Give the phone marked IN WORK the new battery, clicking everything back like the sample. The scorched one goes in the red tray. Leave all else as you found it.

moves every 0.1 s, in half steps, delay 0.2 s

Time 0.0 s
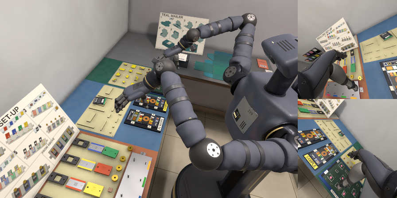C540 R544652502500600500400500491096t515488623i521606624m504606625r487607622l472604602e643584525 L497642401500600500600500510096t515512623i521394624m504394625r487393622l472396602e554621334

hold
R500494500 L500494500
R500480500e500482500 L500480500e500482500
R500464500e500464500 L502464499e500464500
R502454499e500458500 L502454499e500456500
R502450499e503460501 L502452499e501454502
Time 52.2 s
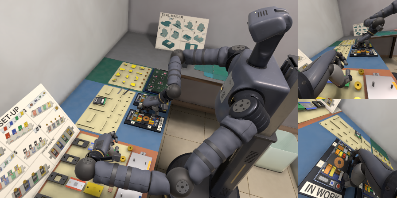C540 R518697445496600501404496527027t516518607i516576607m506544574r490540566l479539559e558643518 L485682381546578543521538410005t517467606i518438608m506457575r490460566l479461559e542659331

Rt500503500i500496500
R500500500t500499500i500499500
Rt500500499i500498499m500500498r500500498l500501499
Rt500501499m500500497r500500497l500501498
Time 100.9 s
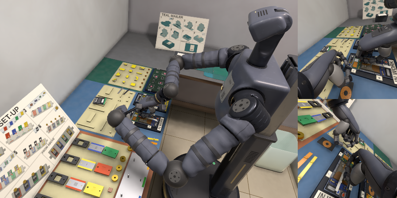C540 R514691430498600501402498521000t517538607i519552608m507545563r490543556l478542551e555649504 L493687422540587528537512408009t517470606i519435608m506457573r490460564l478461558e542666340

R514520428501502502500e490508427 L481484400519512499500t501499500i499502500
R508538461 L479486401519512499500t501499500
R502544489 L479486404519512499500
R501534502 L480484410517512501500t500499500i500501500
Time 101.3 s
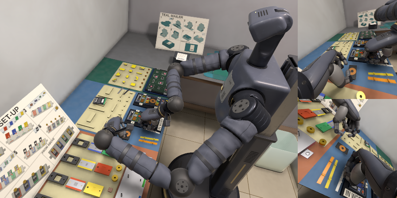C540 R516695415497600502403496523000t517538607i519552608m507545563r490543556l478542551e553652489 L489684400543583536528526408008t517469606i518437608m507456575r490460566l479461559e545663333

R499520503 L484488422514510500500t500499500
L488492443510508501500
R500502500 L494494466504504499500t500499500
L498498487502502499500
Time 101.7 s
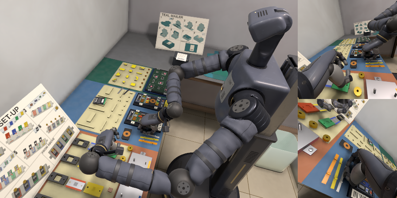C540 R516700415496600502403496523000t517538607i519552608m507545563r490543556l478542551e554654489 L485681383545578543522537410006t517468606i518438608m507456575r490460566l479461559e543659331

hold
hold
L500500500
Rt501507497i501492495
Rt501503499i501497498
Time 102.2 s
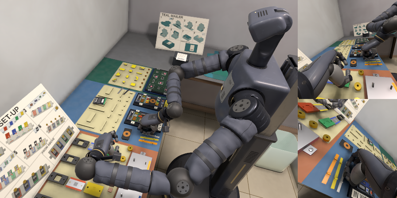C540 R516701415496600502403496522000t517538607i519552608m507545563r490543556l478542551e555654489 L485681381546578543521538410006t517468606i518438608m507456575r490460566l479461559e542659331

Rt500499500i500501500
Rt500498500i500502500
Rt500496500i500503500
Rt500495500i500504500
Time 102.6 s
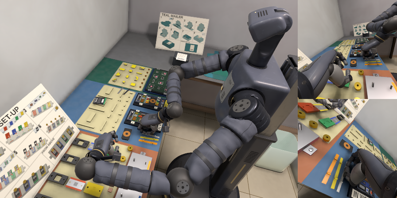C540 R516700415496600502403496522000t517537607i519553608m507545563r490543556l478542551e554654489 L485681381546578543521538410006t517468606i518438608m507456575r490460566l479461559e542659331

Rt500497500i499506500m500499504r500498503l501498502
Rt501500500m500498507r500497504l500499503
Rt500501500m500498507r500498506l501498505
Rt500501500m500500506l500499504
